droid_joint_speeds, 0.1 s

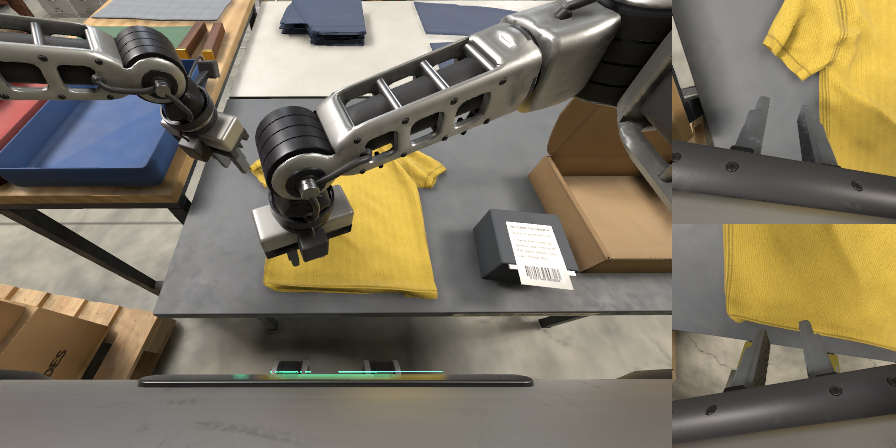R joints 92 7 -103 115 -96 75 87, 287 44 97, 3 5 -100, 37 -93 -3, 31. L joints 102 47 -117 107 -97 59 40, 472 192 102, 23 -9 -97, -37 -93 0, 31. Torso joints 409. Base. Head 0 58. Camera 109 0 468, 53 0 -85, 0 -100 0

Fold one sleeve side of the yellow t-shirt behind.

[-0.11, -0.50, 0.00, -0.46, 0.00, 0.06, 0.62, 0.71, -0.02, -0.30, -0.09, -0.42, 0.04, -0.07, 0.54, 0.72, 0.006, 0.000, 0.000, 0.00, 0.00, 0.00]
